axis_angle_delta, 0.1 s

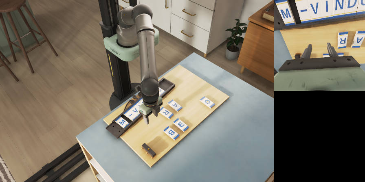R 597 -332 71, 0 0 -100, -3 100 0, 53. Base. Camera 1140 -811 1091, -53 40 -75, 66 74 -7

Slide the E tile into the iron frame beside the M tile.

position: 3.6 3.5 -0.1; rotation: 0.00 0.00 -1.00 1.5
base: 0.0 0.0 0.0
